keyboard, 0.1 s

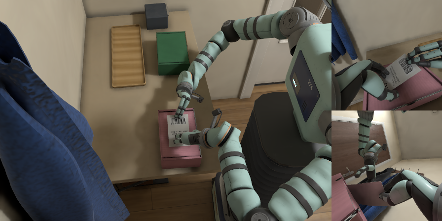R 40 893 634, -38 32 -87, 10 -92 -38, 0, tips 14 31 103, 18 38 104, 5 39 105. L 69 919 565, -4 82 57, 98 -8 19, 45, tips 13 -10 105, 18 -69 105, 3 -68 106. Base. Camera 1881, -1 80 59, 100 1 0

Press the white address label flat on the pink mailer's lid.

L> f5
